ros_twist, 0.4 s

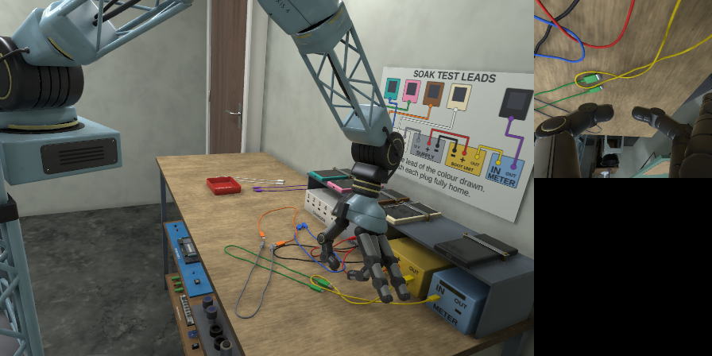R 445 -540 76, -31 -3 -95, -20 -98 9, 27, tips 0 -26 158, 30 125 157, 0 24 160, -30 124 157. Base. Camera -139 -821 489, 71 63 -32, 68 -73 7

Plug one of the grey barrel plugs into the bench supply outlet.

twist: {linear: {x: 0.009, y: 0.012, z: -0.001}, angular: {x: 0.03, y: 0.02, z: -1.06}}
gripper: {position: 0.027}
thumb: {thumb_x: 0.000, thumb_y: 0.000, thumb_z: 0.000}
index: {index_x: 0.000, index_y: 0.000, index_z: 0.000}
middle: {middle_x: 0.000, middle_y: 0.000, middle_z: 0.000}
ring: {ring_x: 0.000, ring_y: 0.000, ring_z: 0.000}
cmd_vel: {linear: {x: 0.000, y: 0.000}, angular: {z: 0.000}}
